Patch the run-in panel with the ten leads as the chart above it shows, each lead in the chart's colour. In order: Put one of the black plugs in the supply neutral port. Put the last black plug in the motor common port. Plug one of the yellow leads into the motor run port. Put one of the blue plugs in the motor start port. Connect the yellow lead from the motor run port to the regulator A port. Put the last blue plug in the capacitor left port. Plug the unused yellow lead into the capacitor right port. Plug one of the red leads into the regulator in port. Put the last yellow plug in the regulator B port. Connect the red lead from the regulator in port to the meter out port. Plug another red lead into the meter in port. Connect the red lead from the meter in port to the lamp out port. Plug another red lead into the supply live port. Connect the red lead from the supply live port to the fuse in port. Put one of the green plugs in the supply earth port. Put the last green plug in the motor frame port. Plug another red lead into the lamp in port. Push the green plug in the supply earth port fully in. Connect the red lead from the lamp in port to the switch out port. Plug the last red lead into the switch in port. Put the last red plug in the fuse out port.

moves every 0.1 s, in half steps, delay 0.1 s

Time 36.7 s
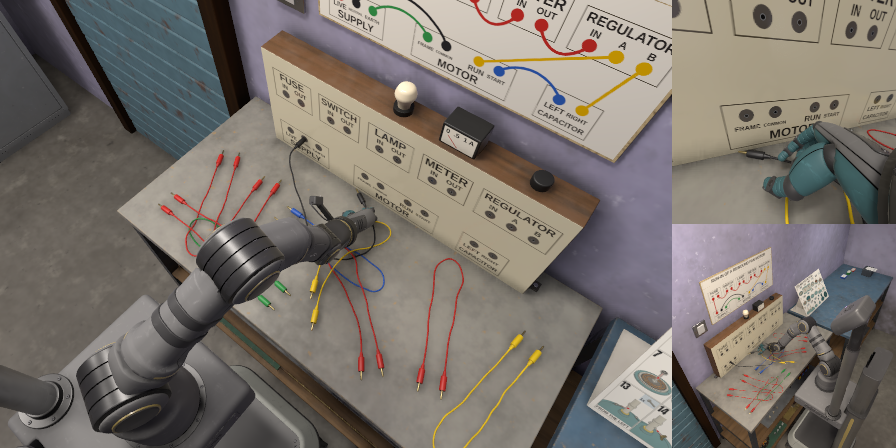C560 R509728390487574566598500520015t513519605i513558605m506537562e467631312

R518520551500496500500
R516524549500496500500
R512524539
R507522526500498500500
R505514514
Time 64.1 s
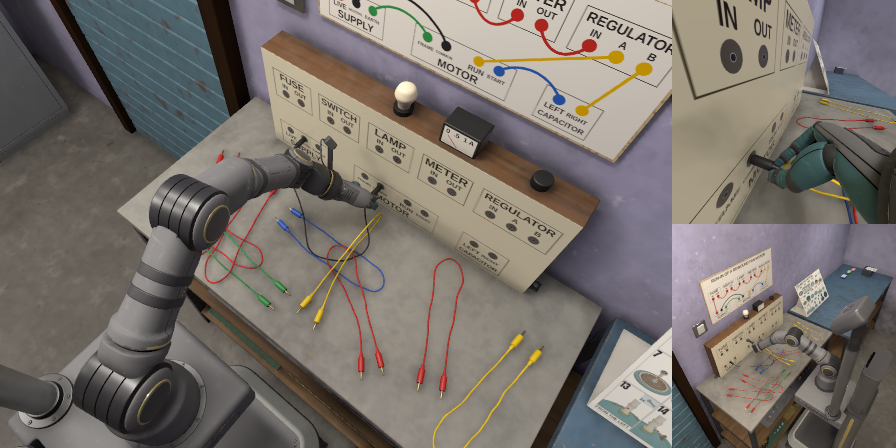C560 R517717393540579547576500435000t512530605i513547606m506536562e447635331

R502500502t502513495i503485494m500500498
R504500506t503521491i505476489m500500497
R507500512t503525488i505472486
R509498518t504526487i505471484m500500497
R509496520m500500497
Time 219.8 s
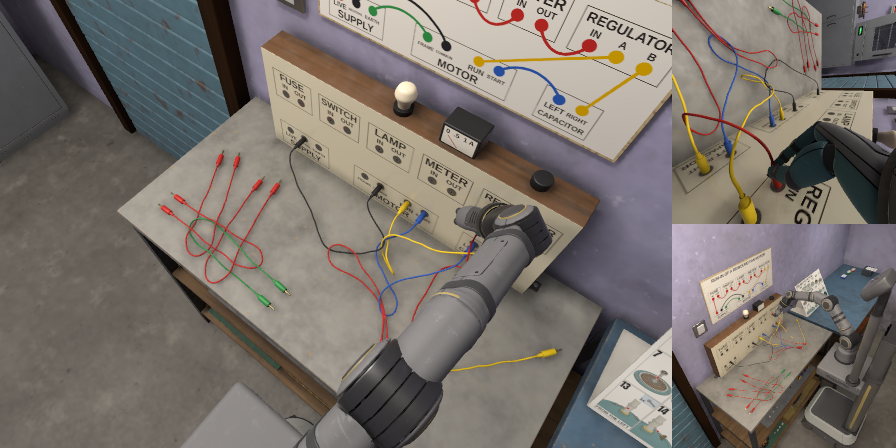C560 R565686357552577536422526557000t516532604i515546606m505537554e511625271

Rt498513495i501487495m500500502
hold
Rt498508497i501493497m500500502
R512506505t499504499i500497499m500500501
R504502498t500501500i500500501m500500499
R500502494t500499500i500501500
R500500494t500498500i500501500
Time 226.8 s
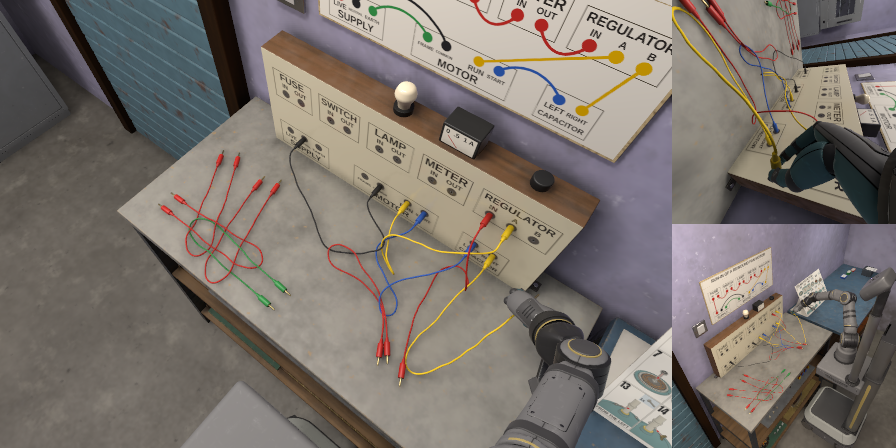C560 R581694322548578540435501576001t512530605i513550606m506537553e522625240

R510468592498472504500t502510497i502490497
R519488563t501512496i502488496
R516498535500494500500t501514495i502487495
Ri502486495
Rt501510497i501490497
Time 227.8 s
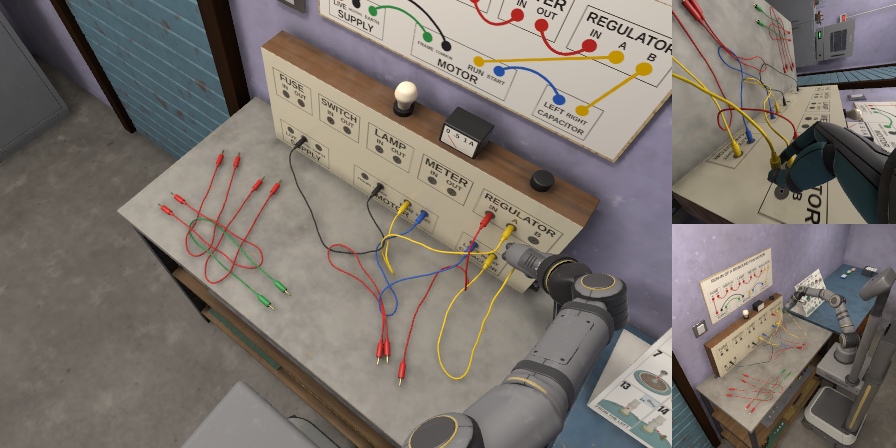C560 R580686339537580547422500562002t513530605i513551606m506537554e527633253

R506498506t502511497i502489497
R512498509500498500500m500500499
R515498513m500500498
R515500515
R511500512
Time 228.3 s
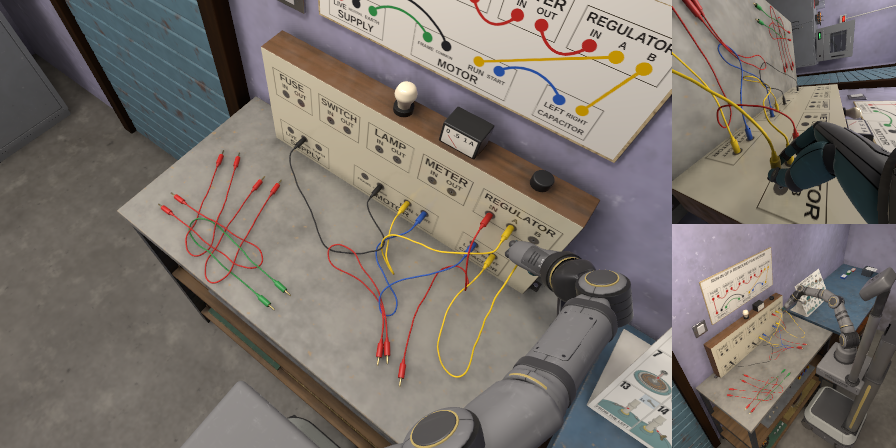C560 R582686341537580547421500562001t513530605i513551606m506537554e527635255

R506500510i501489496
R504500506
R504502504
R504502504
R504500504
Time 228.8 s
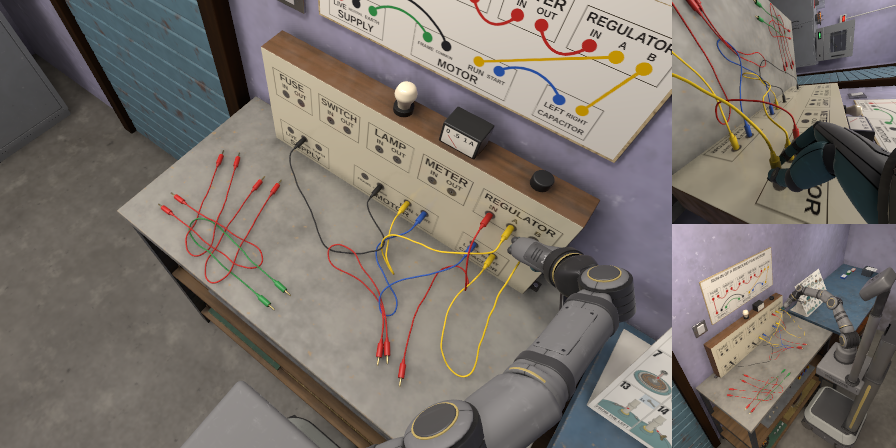C560 R583687342537580547421500562001t513530605i513550606m506537553e528638257

hold
hold
hold
R502500502
R504500504t501512496
R506502506
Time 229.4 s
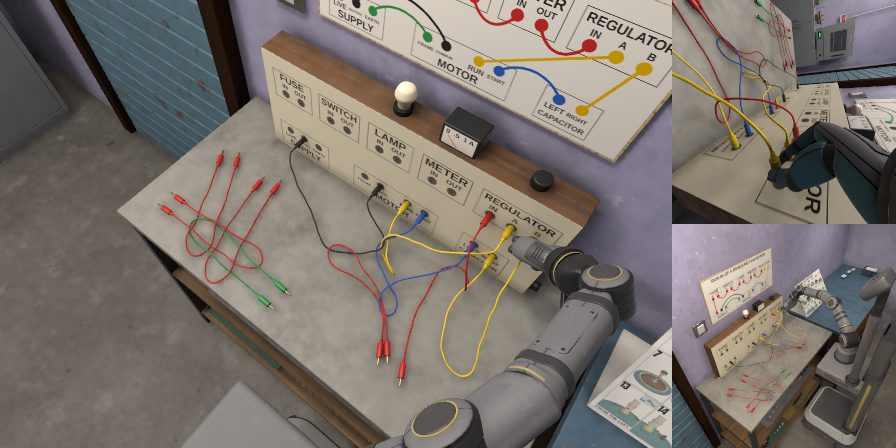C560 R584687343537580547421500562001t513530605i513550606m506537553e528639258

R508502506t501514495i502487495
R506502508t501516494i503484494
R504502508t501518493i503482493
R502500508t501520492i503480492
R502498508t502521491i504478491
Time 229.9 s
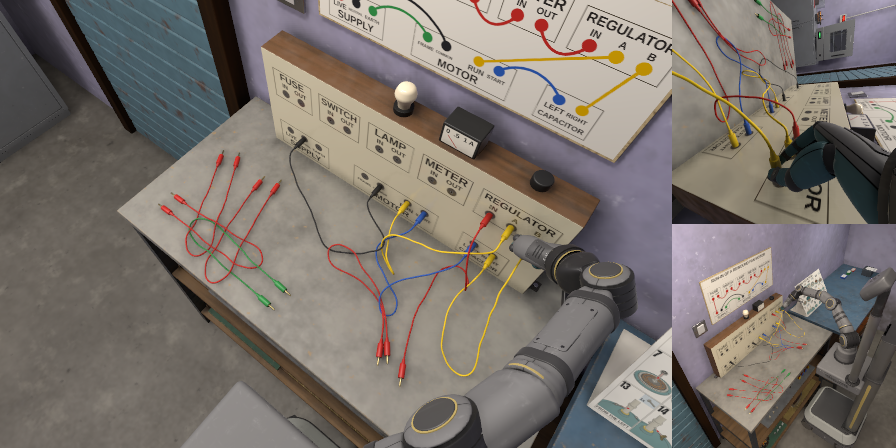C560 R584687344537580547421500562001t513531605i513550606m506537553e529640259

R502498506t502522490i503477490
R502498504
R504500504
hold
R504502504
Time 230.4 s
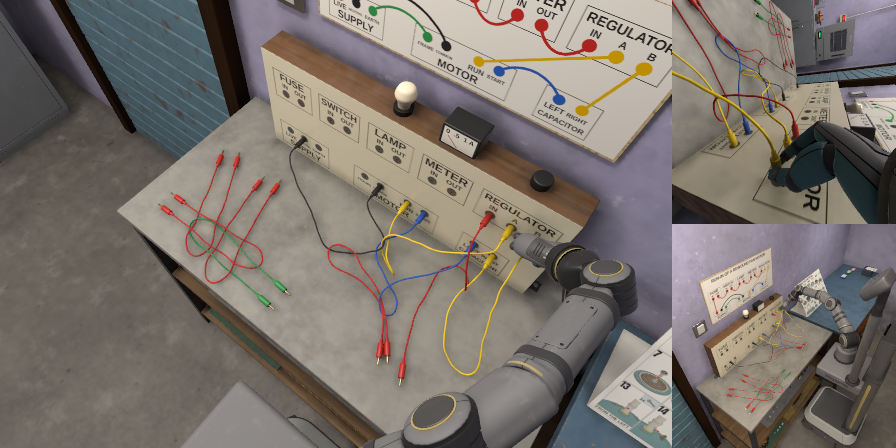C560 R585686344537580547421500561000t513531604i513550606m506537553e529641260

hold
hold
hold
Rt501511496i502488496
R502500500t500501500i500499500
R498500494502500500500t500499500i500501500
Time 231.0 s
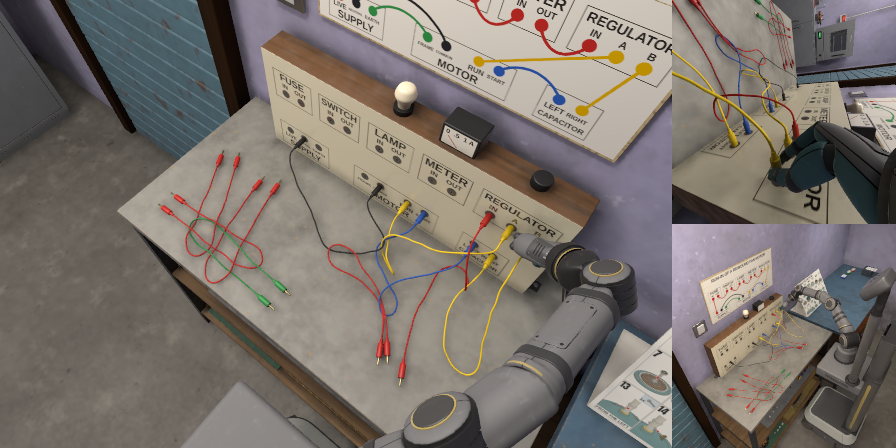C560 R585687344537580547421500561001t513530604i513550606m506537553e529641260

R491502486502498500500t500499500i500502500
R485502479504496498500t500498499i500502499
R481502475504496498500t500498500i499502500
R485500481t500495500i499504500m500500503
R491500488m500499504
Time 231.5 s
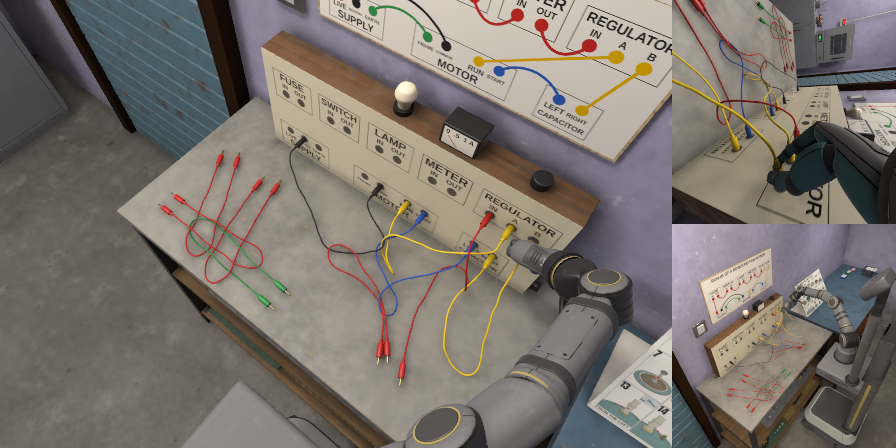C560 R583687341537579549420500560005t513527604i513554606m506537553e528637256

R498500496500498500500i500501499m500499507
hold
hold
Rm499501503
Rt500506500i501495500m499500503
R498498502
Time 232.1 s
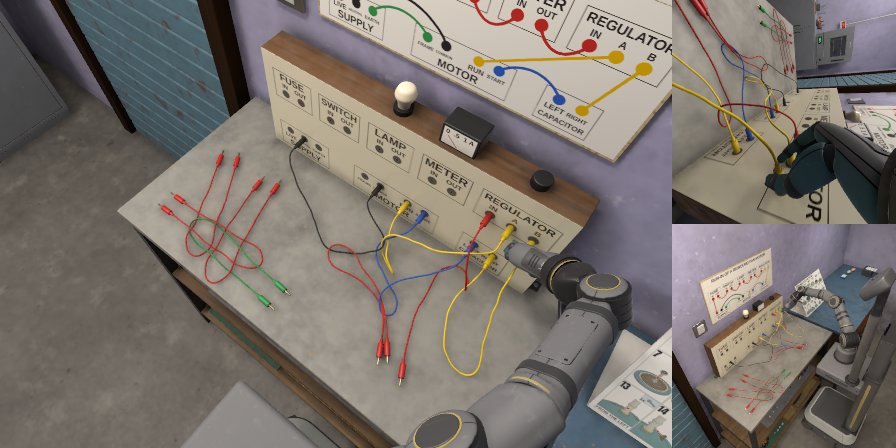C560 R582687340536579550420500559010t513524605i513555605m506536560e528636254

Rm500500501
Rt500505500i500495500
Rt500505500i500496500
Rt500505500i500496500
Rt500501500i500498500
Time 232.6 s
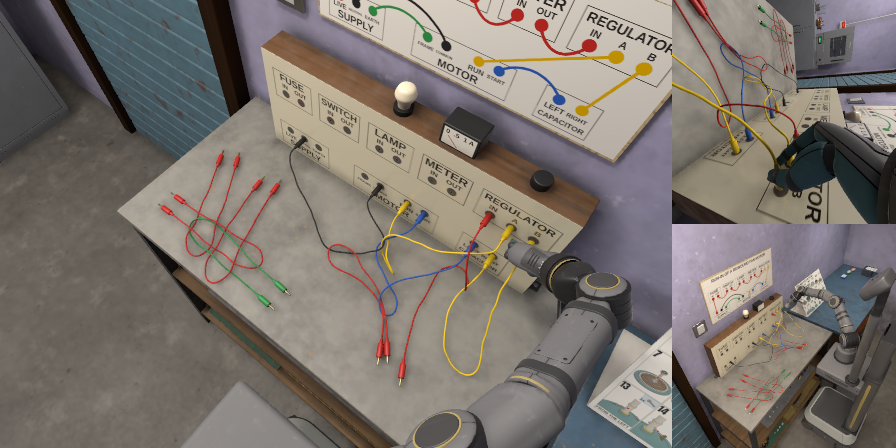C560 R582687341536579550420500559000t513530605i513549606m505536562e528636254

Rt500509497i501491497m500500499
R502500504t501516493i503484493m500500497
R506498508t502521490i504480490
R509498512t500513495i502488495m500500497
R511498514t500514494i502487494m500500497
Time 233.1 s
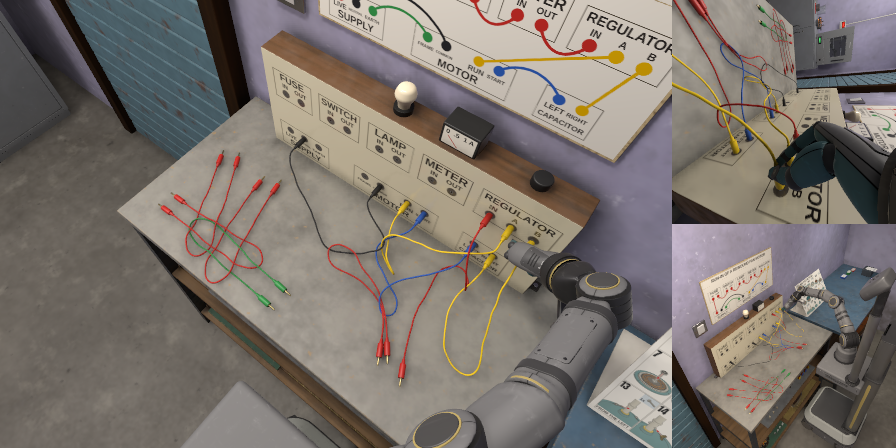C560 R582687341536579550420500559000t514532604i514547605m505537560e528636255

R513498513t500517493i503484493
R515500511t500520491i504482491m500500497
R513500511t500523489i504480490
R509500512t500525487i505478488m500500497
R504500508t501526487i505476487
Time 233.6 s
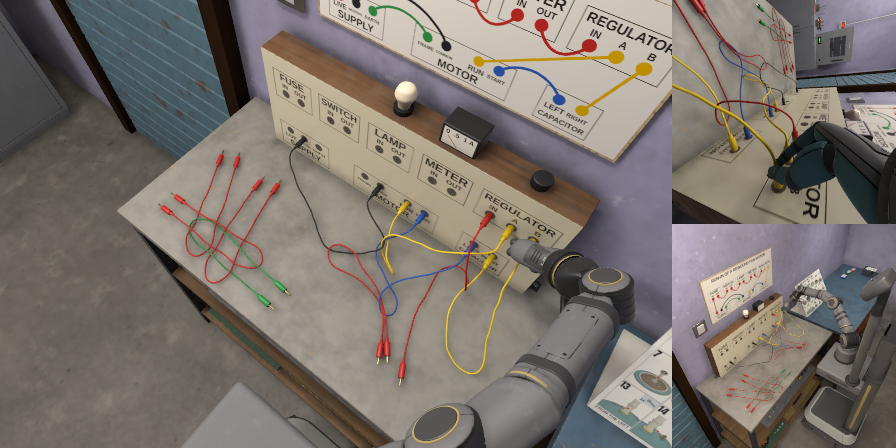C560 R583686342536579550419500559000t515532604i514546604m505537556e529639257

Rm500500498
Rm500501498
hold
R506500506
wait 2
R502502500t501523488i504479489
R498502496t499510495i501492496m500499504
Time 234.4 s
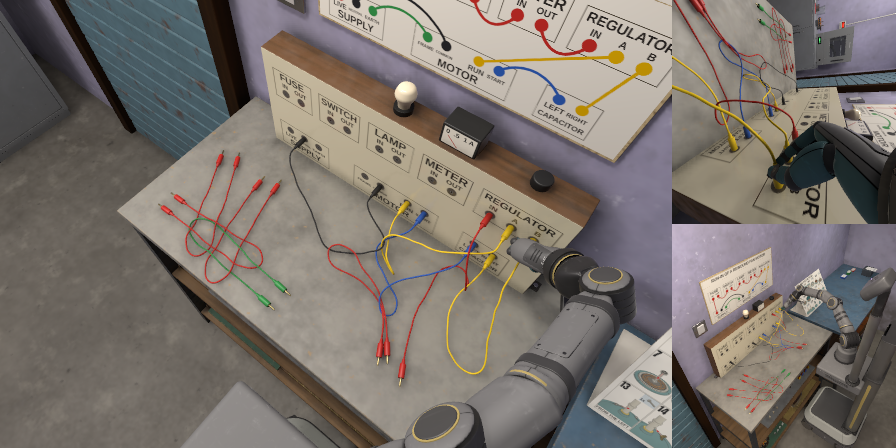C560 R583686342536579550419500559000t515532604i514546604m505538553e529639257

Rt497494499i499507500m500498505
R496496494t498488501i499513501m500499505
R489478486500502500500t498487501i499514501m500500503
R479456477500508498500t499489501i499510501m500500502
R462446464500528498500t500496500i500503500m500500502
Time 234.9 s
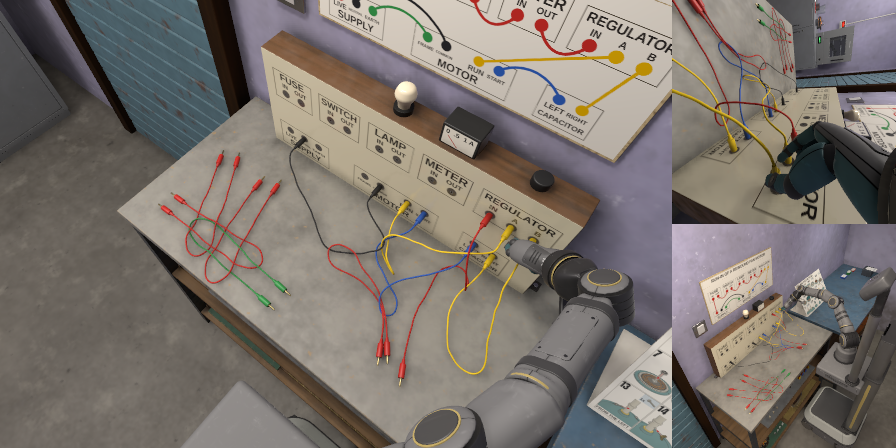C560 R582685341537579550420500560013t513522604i513558605m505536558e528637255

R444448455500550498500m500500502
R432470449498568498500t500501500m500500502
R428494449498576498500i500499500m500500502
R430520453498580500500m500500502
R434534457498580500500
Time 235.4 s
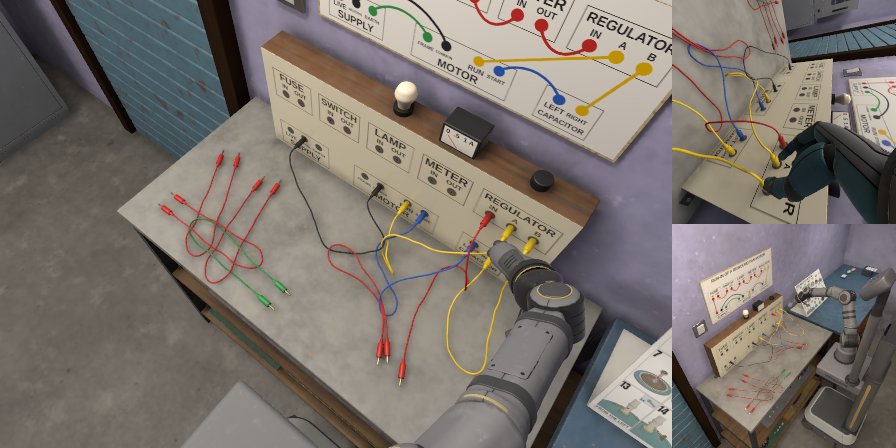C560 R571678332554578532447501585015t513520604i513559605m505536561e512616245

R440542461496578500500
R446544464496574498500
R461534474498558498500
R473520483500540498500
R485510489500524498500
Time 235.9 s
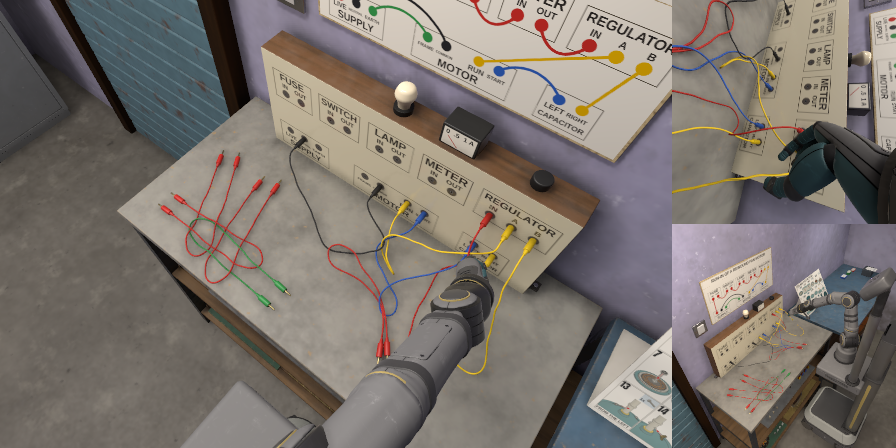C560 R560685324563578501495503600015t513520604i513559605m505536562e491606247

R490510490498518500500
R492510492498516500500e469498525
R490510494498514500500e467498528
R490510494498514500500e467500530
R492506494500514498500e465500528
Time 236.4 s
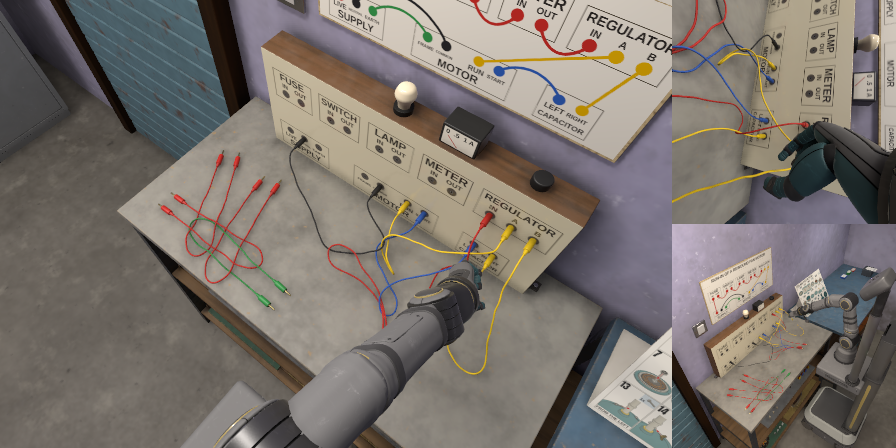C560 R558687322562578493507503600015t513520604i513559605m505536562e484605252

R494508494500516498500
R494508494500516498500
R492510494500518500500
R486514491498526498500
R481516489498534498500
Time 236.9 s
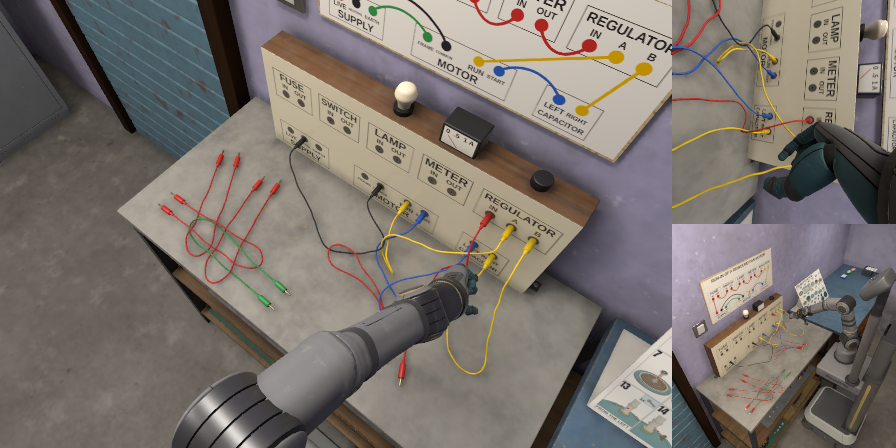C560 R556690321561578486518503598015t513520604i513559605m505536562e477606257

R475514487498540496500
R471514485500548496500
R467520482502554496500
R463526480502562496500e337672614
R461532478500568496500e358702597
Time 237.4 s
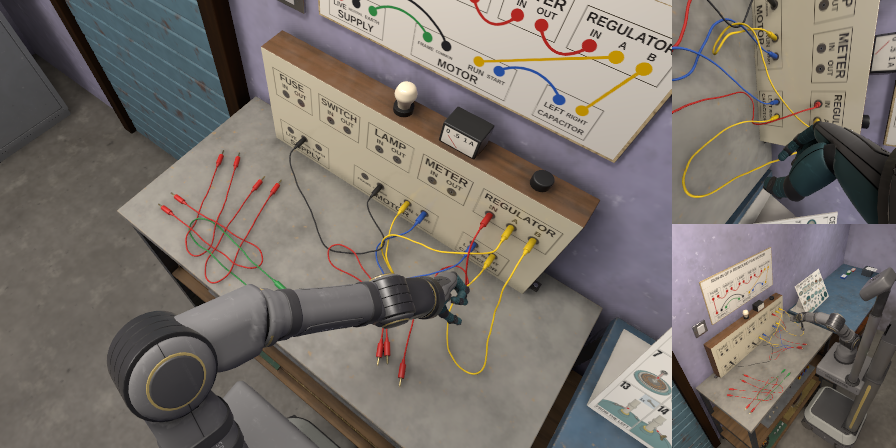C560 R550694317555577467547504588015t513520604i513559605m505536562e454617276

R459536474498576496500e391712573
R458542468498580496500e428698549
R458544466498582496500e461670532
R458550466498580496500e487642523
R460554468498580496500
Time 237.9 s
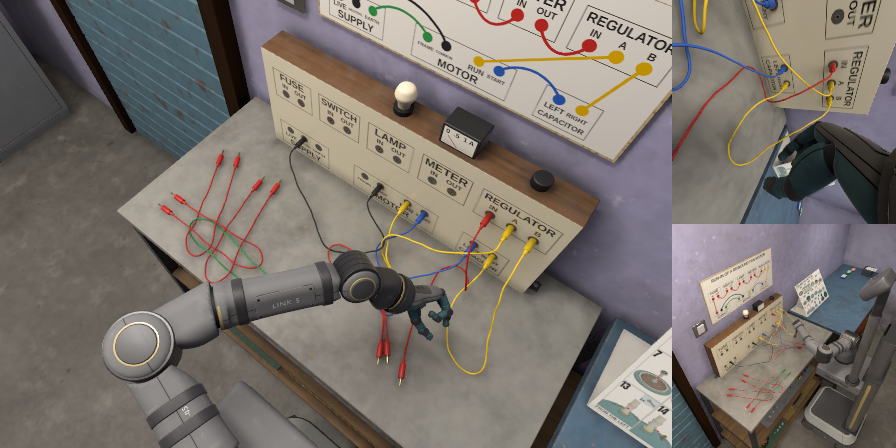C560 R541702310533575444585503553015t513520604i513559605m505536562e432655290

R464560468498580498500
R469568469500580498500
R473576471500580498500
R477582475500578498500e555552529
R483586479500568498500e555550525
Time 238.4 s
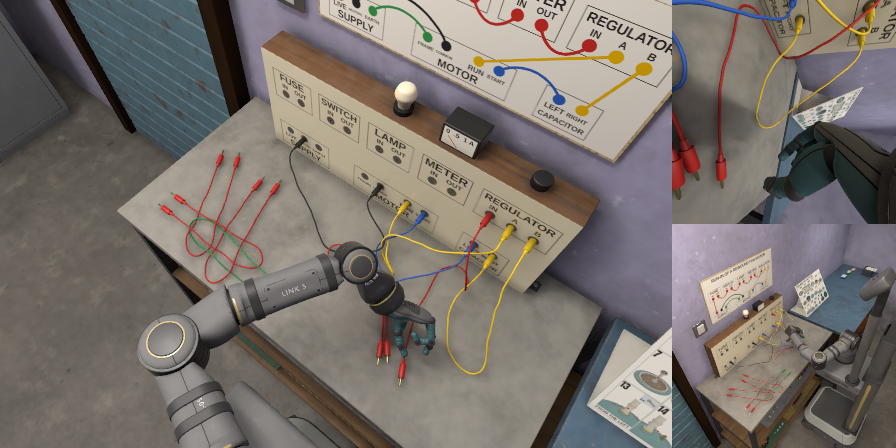C560 R532714304500575433600501501015t513520604i513559605m505536562e436674295

R489586484500554500500
R493576488500532500500
R496562492
R498546496
R500530498
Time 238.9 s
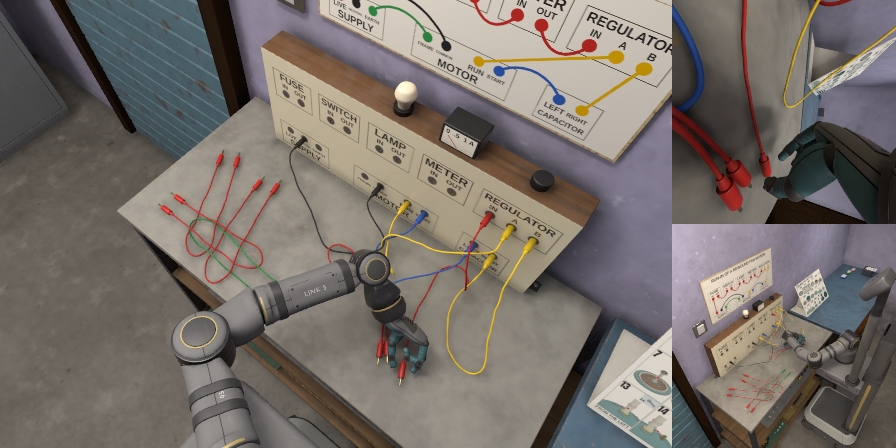C560 R529730301481574436596500472015t513520604i513559605m505536562e445682299

hold
R502506500
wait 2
R502502500t501501500
R502502500500498500500t501505500i500496500
R502504498
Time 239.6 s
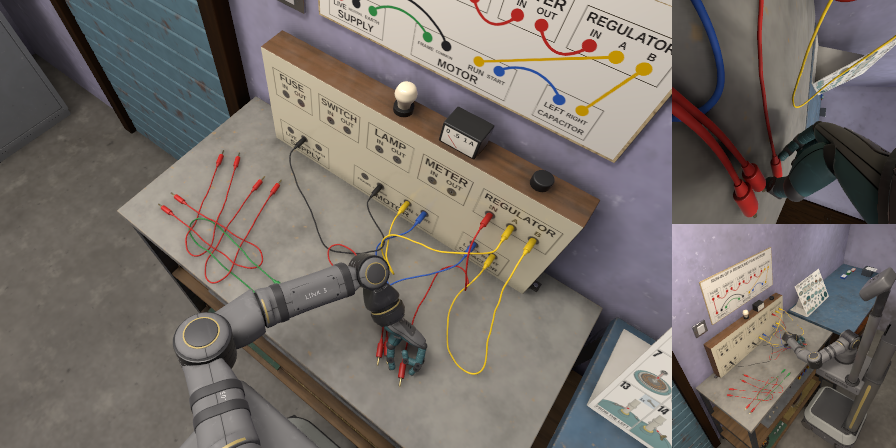C560 R529733302481574436596500472015t512520604i513559605m505536562e445683298

R502504498500496500500t501505500i500495500
Rt501505500i500495500
Rt501505500i500494500
R500504498t501505500i501494500
R500502500t501506500i501493500
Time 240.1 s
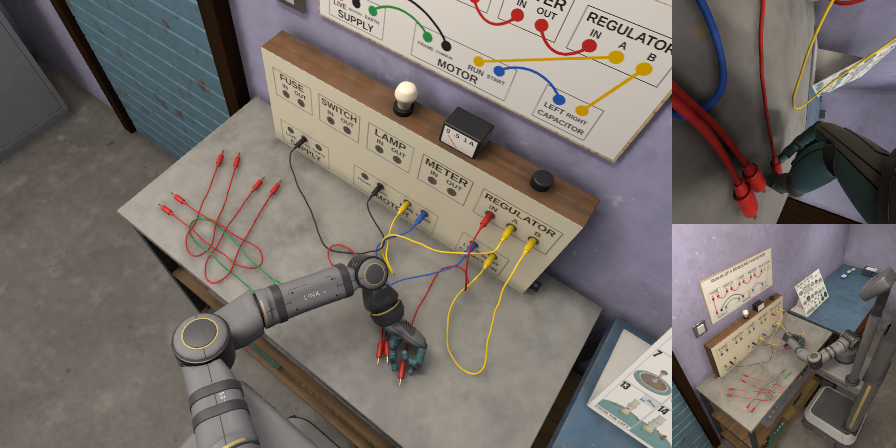C560 R530733301483574435597499474008t512526605i512555606m505536562e444683298

R498486500t501505500i501491499
R498466504500496502500t501506500i501490499e492490498
R499434512500478502500t501502499i501494499e469476489
R499412522500454502500t501509497i501492497m500500499e451462480
R498404534502436504500t501514495i502487495m500500497e434454469
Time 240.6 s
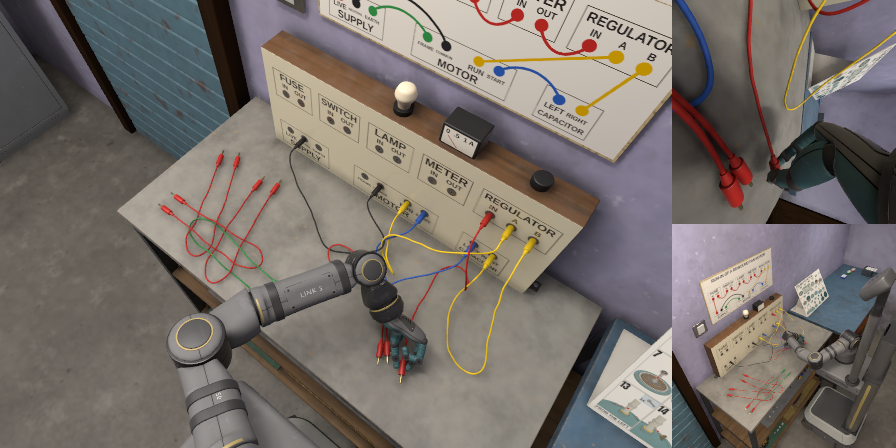C560 R529727303486574435598500479002t513528605i513550607m505536562e443682298

R500410542502424504500t502518493i503484493
R502420548502422504500i503484494m500500497
R504430552500420502500m500500497
R505438556500420502500
R505446558500420502500m500500497e466428468
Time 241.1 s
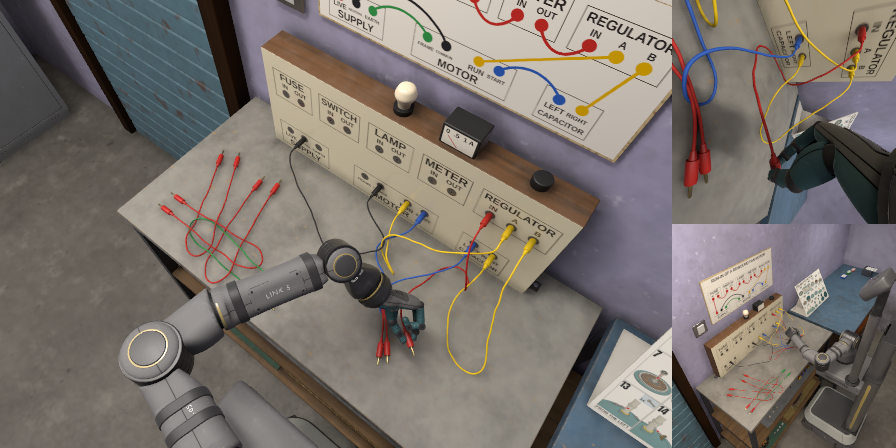C560 R530710312518575437595503531000t513530604i514550606m505536558e431671291

R507452560502420502500e481414471
R509456560502420504500e495394472
R511458560502420504500t501515495m500500498e511370469
R511458558502420502500
R513458557502420502500
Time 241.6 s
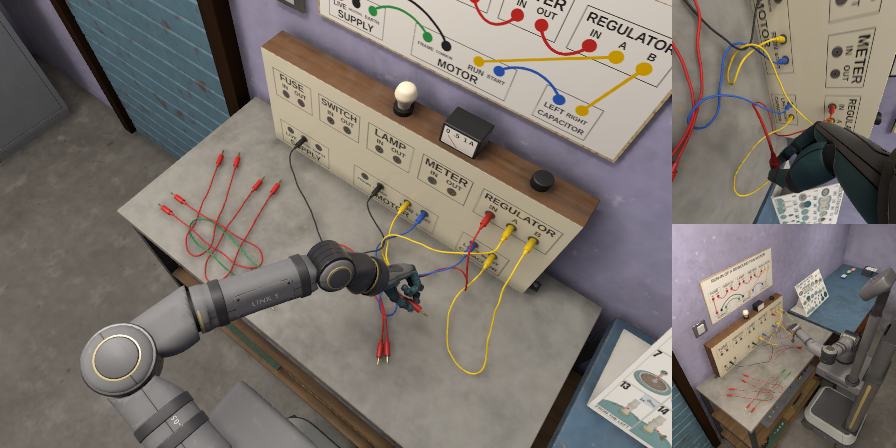C560 R532701325547577456564504576000t513530604i514550606m506537555e428653285

R513460555500420502500t502516494m500501498
R515462555500420504500
R515464553500422504500
R512464547504434504500
R510464540504448502500
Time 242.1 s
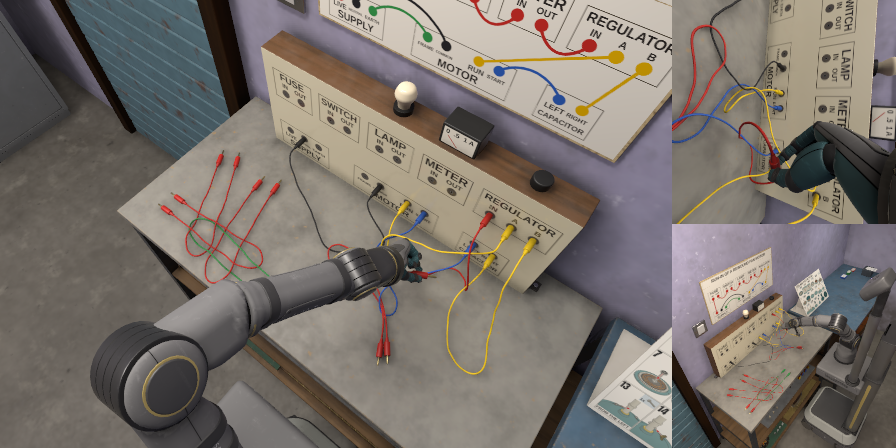C560 R535695337560579486515506599001t512530604i514550606m506538553e452616274

R508468532504458502500
R505474528502464500500
R505476526502466502500
R507476528502464502500
R510474532502460502500
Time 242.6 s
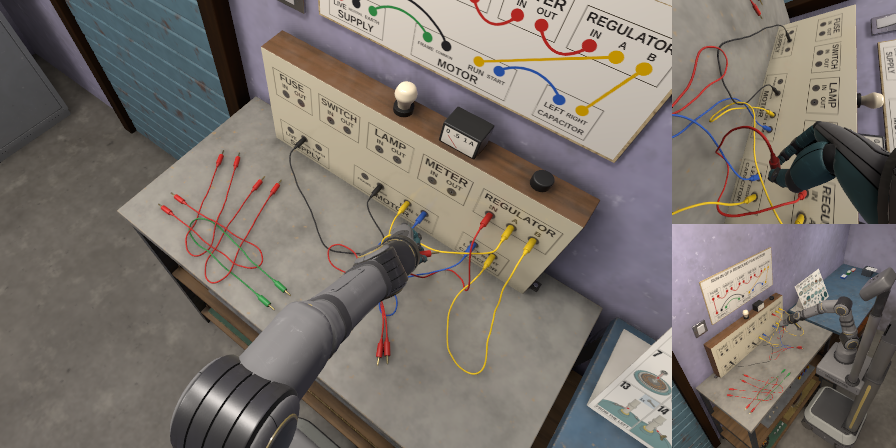C560 R536689344561579505487504599001t512530604i514550606m506538553e476607262

R510472536504456502500
R512470543504450504500
R519470555504438504500
R529476567502428504500
R542488576502422504500e575552571
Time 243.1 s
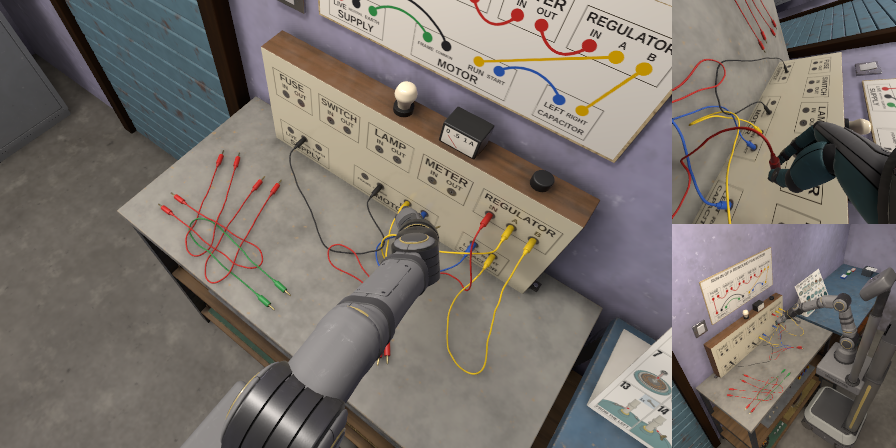C560 R538684353554580526454502589001t512530604i514550606m506538553e486608260

R547504572502428504500
R547522556502446502500t503516494
R538528538500466502500
hold
hold
